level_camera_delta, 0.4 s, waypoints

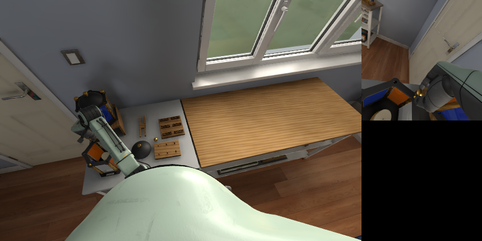R -499 720 388, 0 100 0, -95 0 30, 9, tips 19 37 148, 21 76 150, 8 54 76, -13 51 67. Base. Camera 1667, 0 82 57, 100 0 0

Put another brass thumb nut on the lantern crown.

R503510499500499500491t501508498i501492498m500500500r500500500
